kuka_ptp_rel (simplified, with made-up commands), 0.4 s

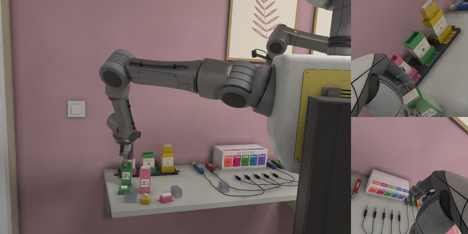R joints 100 29 -63 86 -114 94 -105, 611 94 455, 0 0 -100, 100 0 0, 104, tips 9 -10 133, 25 112 135, 7 113 135, -11 113 131. L joints 53 91 -101 87 66 -4 40, 552 682 106, -1 0 -100, -100 -6 1, 32, tips 15 -26 134, 26 -73 136, 7 -75 135, -11 -43 71. Torso joints 900. Camera -765 304 563, 98 12 -17, 13 -99 5

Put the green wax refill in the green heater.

R: PTP_REL {A1 0.02, A2 -0.04, A3 -0.01, A4 -0.05, A5 -0.01, A6 0.00, A7 -0.01}
L: PTP_REL {A1 -1.68, A2 -0.19, A3 1.69, A4 -0.30, A5 -1.00, A6 0.12, A7 0.62}
L: GRIP(17.9)
L: SET_thumb({thumb_x 0.7, thumb_y -3.6, thumb_z 0.0})
L: SET_index({index_x 0.1, index_y 6.9, index_z -0.9})
L: SET_middle({middle_x 0.0, middle_y 6.4, middle_z 0.0})
